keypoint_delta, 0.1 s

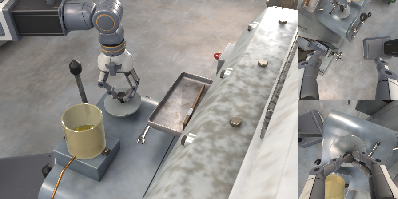R -84 675 785, 6 100 1, 99 -6 -13, 16, tips 0 -18 145, 12 16 146, -12 14 146. L -172 474 1072, 13 95 -28, -99 13 -4, 126, tips 0 75 145, 12 -74 147, -12 -74 147. Camera 1693, -1 66 75, 100 1 0

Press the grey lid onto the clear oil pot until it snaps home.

R495457493510499488480502492t500519491i500485494m500486494 L500500500500500500500500500
